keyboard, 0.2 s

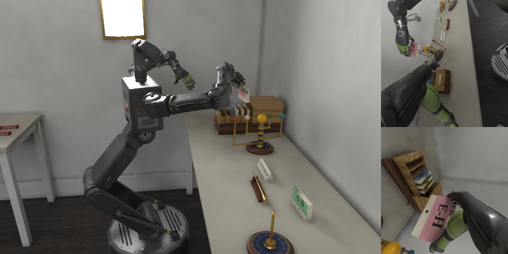R 299 471 1747, 75 66 7, -10 1 100, 96, tips 15 -22 118, 22 113 119, 4 111 124, -12 107 121, -29 104 102. L -58 518 1983, 15 98 15, -60 -3 80, 96, tips 15 37 107, 21 -130 106, 4 -130 108, -13 -131 104, -30 -124 84. Base. Camera 803, -1 37 93, 100 1 0

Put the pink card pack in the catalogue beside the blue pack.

R> a20 f5 w52 e1 thumb 0 -1 0
